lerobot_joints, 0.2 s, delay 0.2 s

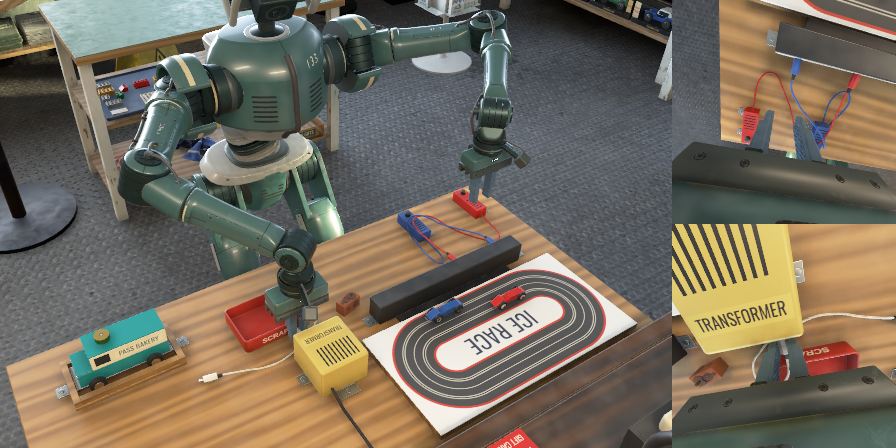R joints 95 35 -110 79 -83 74 -139, 541 -217 860, -1 -1 -100, 1 -100 1, 12. L joints 111 56 -115 101 -79 81 -139, 464 294 944, -1 0 -100, 0 -100 0, 28. Torso joints 360. Base. Camera 1328 -615 1842, -66 41 -63, 52 85 0
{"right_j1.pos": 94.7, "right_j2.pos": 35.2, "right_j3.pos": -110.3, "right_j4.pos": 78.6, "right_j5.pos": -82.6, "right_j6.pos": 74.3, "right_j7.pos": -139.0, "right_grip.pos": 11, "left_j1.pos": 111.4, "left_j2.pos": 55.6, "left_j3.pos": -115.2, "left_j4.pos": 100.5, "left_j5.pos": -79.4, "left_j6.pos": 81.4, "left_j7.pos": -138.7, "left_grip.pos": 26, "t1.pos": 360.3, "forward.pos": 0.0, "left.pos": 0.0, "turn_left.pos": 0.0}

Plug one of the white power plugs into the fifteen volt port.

{"right_j1.pos": 94.2, "right_j2.pos": 33.9, "right_j3.pos": -109.9, "right_j4.pos": 75.7, "right_j5.pos": -82.3, "right_j6.pos": 74.5, "right_j7.pos": -140.5, "right_grip.pos": 0, "left_j1.pos": 111.3, "left_j2.pos": 55.4, "left_j3.pos": -115.2, "left_j4.pos": 100.3, "left_j5.pos": -79.4, "left_j6.pos": 81.3, "left_j7.pos": -138.8, "left_grip.pos": 26, "t1.pos": 360.3, "forward.pos": -0.1, "left.pos": 0.0, "turn_left.pos": 0.0}
